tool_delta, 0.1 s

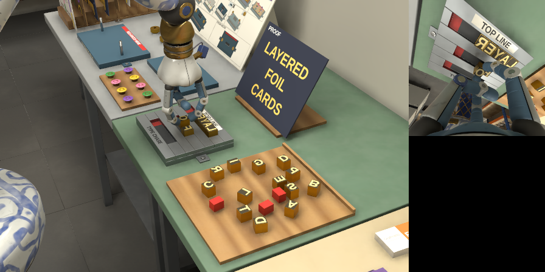R -77 642 1075, -2 100 3, 46 4 -89, 29, tips 0 29 103, 18 11 147, -16 9 147. Base. Camera 689, -2 54 84, 100 4 0

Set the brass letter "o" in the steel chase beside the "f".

R501501509500500500485t500499500i494499498m506499498
